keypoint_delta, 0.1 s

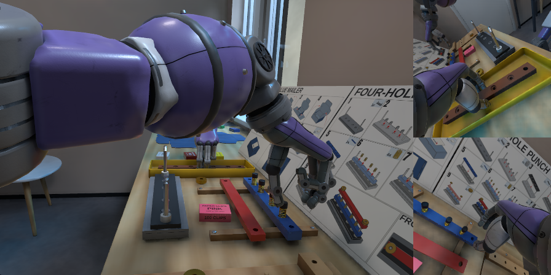R 148 168 391, 0 100 0, 99 0 14, 36, tips 15 21 124, 24 72 125, 7 72 125, -10 40 66. L -5 228 734, 0 100 0, -13 0 99, 18, tips 14 -31 124, 24 -64 125, 6 -64 125, -10 -43 56. Base. Camera 247, 1 19 98, 100 -4 0

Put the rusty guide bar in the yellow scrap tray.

R500500500t500500500i500500500r500500500 L500500500500500496499500505t500501500i500499500m500499500r500500500 B500500500
